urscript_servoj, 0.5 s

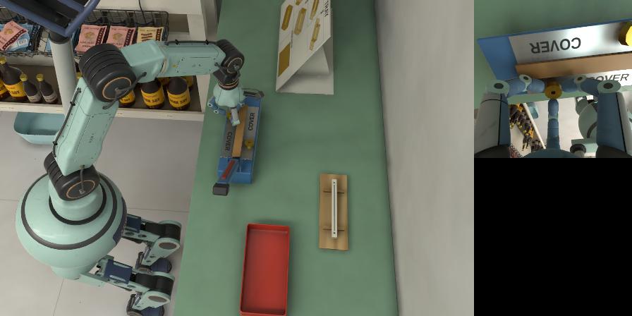R joints -37 13 99 -9 59 170, 374 271 79, 0 -1 -100, -63 -78 0, 30, tips 0 -23 133, 20 11 132, -20 12 133. Torso joints 144. Base. Camera 512 -677 1334, -7 53 -84, 100 8 -4
servoj([-0.6410, 0.2316, 1.7307, -0.1500, 1.0247, 2.9640])
rq_move(200)
set_thumb([0.000, -0.023, 0.133])
set_index([0.020, 0.011, 0.132])
set_middle([-0.020, 0.012, 0.133])
set_torso([0.144])
set_base([0.000, 0.000, 0.0000])

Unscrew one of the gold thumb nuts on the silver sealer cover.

servoj([-0.6429, 0.2319, 1.7301, -0.1509, 1.0243, 2.8577])
rq_move(220)
set_thumb([0.000, -0.019, 0.132])
set_index([0.016, 0.009, 0.131])
set_middle([-0.014, 0.009, 0.131])
set_base([0.000, 0.000, -0.0001])
